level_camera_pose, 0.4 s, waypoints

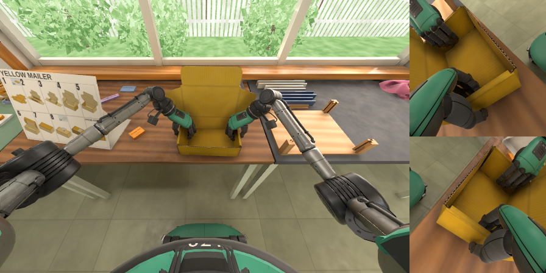R 142 488 376, 11 99 -1, -99 11 2, 9, tips 15 35 124, 21 59 126, 4 59 125, -13 60 122, -27 61 109. L -100 489 388, -14 99 0, -99 -14 4, 30, tips 15 -29 125, 21 -74 126, 4 -75 126, -13 -73 122, -28 -68 109. Base. Head 0 45. Camera 1301, 0 79 62, 100 0 0
R536622344511599499401511502009t500500500i500500500m500500500r500500500l500500500 L475622347486599500401486504030t500500500i500500500m500500500r500500500l500500500 B500500500 E500500

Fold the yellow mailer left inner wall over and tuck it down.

R536622344511599499401511502008i500498500m501499500 L474622347484599500401484504025t500495499l500502500
